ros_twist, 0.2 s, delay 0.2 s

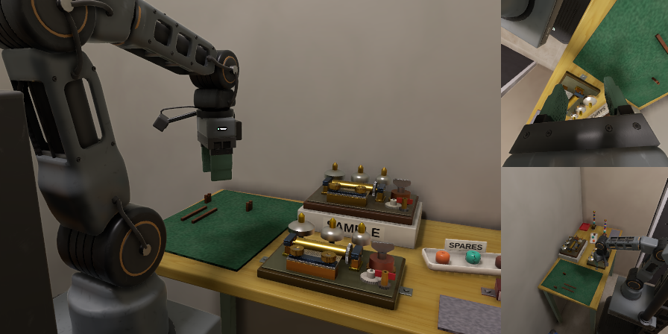R 316 -15 1060, -1 0 -100, 69 73 -1, 60. Base. Camera -324 -426 1261, 86 45 -25, 46 -89 -1

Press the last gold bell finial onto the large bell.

finished: true
